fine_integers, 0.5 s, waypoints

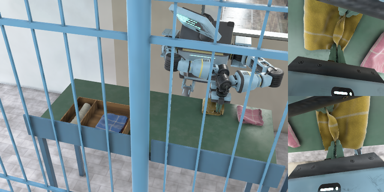R 386 144 30, 7 -1 -100, 13 -99 2, 4. L 481 156 28, -5 -3 -100, -12 99 -2, 3. Base. Camera 2028 120 1170, -79 -22 -58, -27 96 0
38611,14418,2971,31183,2015,1070,418,48099,15573,2810,1866,-30844,367,251,0,0,0

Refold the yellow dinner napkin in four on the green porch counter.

38563,14985,2877,31194,2014,1074,1917,48033,16127,2810,1854,-30841,368,1951,5,-2,0
